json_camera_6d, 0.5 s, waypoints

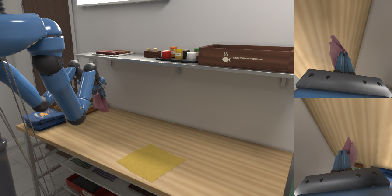R -286 -18 1561, 22 68 70, -63 65 -43, 3. L -368 -40 1644, 46 75 48, 64 -65 41, 3. Base. Camera 724, -2 -95 -30
{"right": {"position": [-0.286, -0.018, 1.561], "rotation": [0.745, 0.351, -0.568, -0.631, 0.648, -0.426], "gripper": 0.003}, "left": {"position": [-0.368, -0.040, 1.644], "rotation": [-0.621, -0.114, 0.775, 0.636, -0.652, 0.414], "gripper": 0.003}, "base": [0.000, 0.000, 0.000]}

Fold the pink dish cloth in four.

{"right": {"position": [-0.287, -0.069, 1.544], "rotation": [0.745, 0.351, -0.568, -0.631, 0.648, -0.426], "gripper": 0.006}, "left": {"position": [-0.369, -0.090, 1.628], "rotation": [-0.623, -0.114, 0.774, 0.635, -0.652, 0.414], "gripper": 0.000}, "base": [0.000, 0.000, 0.000]}
